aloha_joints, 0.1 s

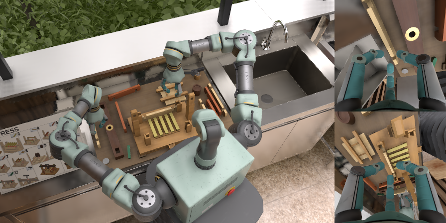R joints 117 42 -109 109 -100 101 98, 451 -200 251, -4 2 -100, -40 92 3, 32, tips 0 -24 146, 22 12 147, -21 12 147. L joints 94 24 -106 78 -119 98 -76, 584 170 104, 2 13 -99, -16 -98 -13, 33, tips 0 25 147, 21 -12 147, -21 -12 147. Torso joints 405. Base. Camera -245 350 1352, 46 -34 -82, -59 -81 0
[1.634, 0.416, -1.849, 1.355, -2.075, 1.713, -1.320, 0.24, 0.000, 0.025, 0.147, 0.021, -0.012, 0.147, -0.021, -0.012, 0.147, 2.037, 0.727, -1.897, 1.909, -1.749, 1.758, 1.719, 0.23, 0.000, -0.024, 0.146, 0.022, 0.012, 0.147, -0.021, 0.012, 0.147, 0.405, 0.000, 0.000, 0.000]

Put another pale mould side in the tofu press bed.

[1.582, 0.319, -1.872, 1.100, -2.052, 1.651, -1.544, 0.24, 0.000, 0.025, 0.147, 0.022, -0.013, 0.147, -0.022, -0.013, 0.147, 2.191, 0.902, -1.937, 2.050, -1.737, 1.859, 1.498, 0.22, 0.000, -0.023, 0.146, 0.022, 0.012, 0.147, -0.020, 0.012, 0.146, 0.405, 0.000, 0.000, 0.000]
